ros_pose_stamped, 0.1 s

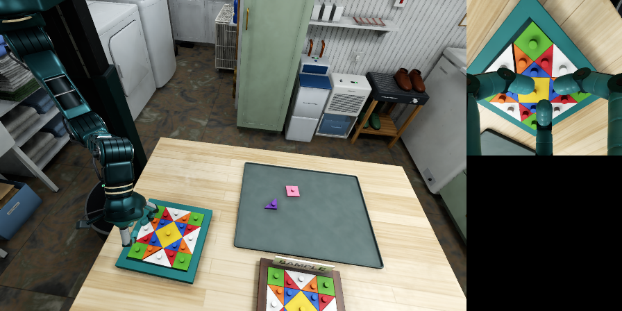R 549 383 111, 0 1 -100, -100 -8 0, 24, tips 0 -20 137, 17 10 137, -17 10 137. Base. Camera 848 628 732, -69 3 -73, 1 100 4
pose: {position: {x: 0.5493, y: 0.3834, z: 0.1114}, orientation: {x: -0.735, y: 0.678, z: 0.002, w: 0.002}}
gripper: {position: 0.0236}
thumb: {thumb_x: 0.0000, thumb_y: -0.0203, thumb_z: 0.1367}
index: {index_x: 0.0173, index_y: 0.0100, index_z: 0.1366}
middle: {middle_x: -0.0173, middle_y: 0.0100, middle_z: 0.1368}
base: {forward: 0.0000, left: 0.0000, turn_left: 0.000}

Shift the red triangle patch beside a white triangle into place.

pose: {position: {x: 0.5463, y: 0.3869, z: 0.0843}, orientation: {x: -0.735, y: 0.678, z: 0.002, w: 0.001}}
gripper: {position: 0.0237}
thumb: {thumb_x: 0.0000, thumb_y: -0.0203, thumb_z: 0.1368}
index: {index_x: 0.0174, index_y: 0.0103, index_z: 0.1367}
middle: {middle_x: -0.0174, middle_y: 0.0103, middle_z: 0.1369}
